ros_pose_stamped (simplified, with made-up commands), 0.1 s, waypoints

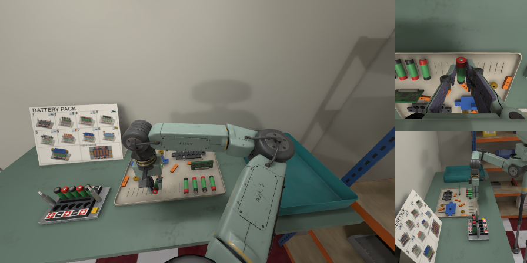R 563 114 87, 1 -1 -100, 2 100 -1, 20. Base. Camera 243 -11 560, 81 -10 -58, -12 -99 0
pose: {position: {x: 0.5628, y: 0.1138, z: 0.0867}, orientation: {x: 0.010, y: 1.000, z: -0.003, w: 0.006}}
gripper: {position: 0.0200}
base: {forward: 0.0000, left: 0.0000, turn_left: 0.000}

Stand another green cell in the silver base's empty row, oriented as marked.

pose: {position: {x: 0.5475, y: 0.1449, z: 0.0967}, orientation: {x: 0.010, y: 0.993, z: -0.002, w: -0.121}}
gripper: {position: 0.0004}
base: {forward: -0.0007, left: 0.0002, turn_left: 0.000}
